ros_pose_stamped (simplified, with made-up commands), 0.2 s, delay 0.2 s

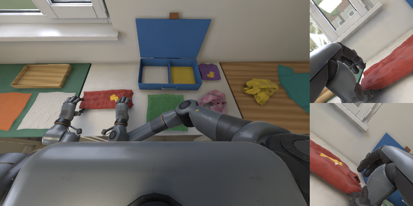R 398 192 39, 67 0 -74, 74 1 67, 46, tips 17 15 123, 26 77 125, 6 78 125, -15 78 121. L 400 462 39, 67 2 -75, -75 -1 -67, 47, tips 17 -14 123, 26 -78 125, 6 -78 125, -15 -78 121. Base. Head 0 63. Camera 113 0 625, 45 0 -89, 0 -100 0
right_pose: {position: {x: 0.3984, y: 0.1920, z: 0.0393}, orientation: {x: 0.655, y: 0.665, z: 0.252, w: 0.256}}
right_gripper: {position: 0.0460}
right_thumb: {thumb_x: 0.0165, thumb_y: 0.0149, thumb_z: 0.1232}
right_index: {index_x: 0.0263, index_y: 0.0774, index_z: 0.1247}
right_middle: {middle_x: 0.0056, middle_y: 0.0775, middle_z: 0.1248}
right_ring: {ring_x: -0.0153, ring_y: 0.0775, ring_z: 0.1212}
left_pose: {position: {x: 0.3997, y: 0.4619, z: 0.0391}, orientation: {x: -0.666, y: 0.656, z: -0.247, w: 0.257}}
left_gripper: {position: 0.0473}
left_thumb: {thumb_x: 0.0167, thumb_y: -0.0140, thumb_z: 0.1234}
left_index: {index_x: 0.0264, index_y: -0.0779, index_z: 0.1248}
left_middle: {middle_x: 0.0056, middle_y: -0.0778, middle_z: 0.1250}
left_ring: {ring_x: -0.0153, ring_y: -0.0778, ring_z: 0.1212}
base: {forward: 0.0000, left: 0.0000, turn_left: 0.000}
head: {pan: -0.002, tilt: 1.099}

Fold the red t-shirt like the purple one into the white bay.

right_pose: {position: {x: 0.3969, y: 0.1926, z: 0.0442}, orientation: {x: 0.658, y: 0.668, z: 0.245, w: 0.248}}
right_gripper: {position: 0.0449}
right_thumb: {thumb_x: 0.0165, thumb_y: 0.0154, thumb_z: 0.1232}
right_index: {index_x: 0.0262, index_y: 0.0777, index_z: 0.1247}
right_middle: {middle_x: 0.0056, middle_y: 0.0777, middle_z: 0.1249}
right_ring: {ring_x: -0.0157, ring_y: 0.0779, ring_z: 0.1205}
left_pose: {position: {x: 0.3995, y: 0.4621, z: 0.0448}, orientation: {x: -0.669, y: 0.659, z: -0.239, w: 0.248}}
left_gripper: {position: 0.0455}
left_thumb: {thumb_x: 0.0167, thumb_y: -0.0155, thumb_z: 0.1234}
left_index: {index_x: 0.0262, index_y: -0.0779, index_z: 0.1245}
left_middle: {middle_x: 0.0056, middle_y: -0.0779, middle_z: 0.1251}
left_ring: {ring_x: -0.0157, ring_y: -0.0781, ring_z: 0.1214}
